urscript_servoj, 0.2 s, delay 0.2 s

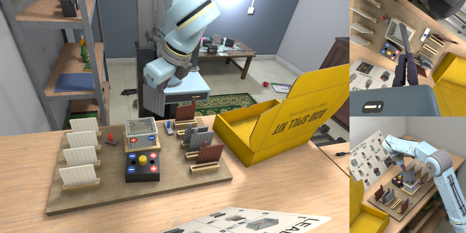R joints 13 29 5 77 -50 104 -80, 559 -141 244, -24 -22 -95, -67 75 -1, 4. Torso joints 484. Camera 1003 -245 513, -74 24 -63, 25 97 8
servoj([0.2327, 0.5122, 0.0869, 1.3469, -0.8665, 1.8094, -1.3923])
rq_move(240)
set_torso([0.484])

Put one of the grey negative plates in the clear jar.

servoj([0.3291, 0.4558, 0.1997, 1.4724, -0.8717, 1.4814, -1.8469])
rq_move(255)
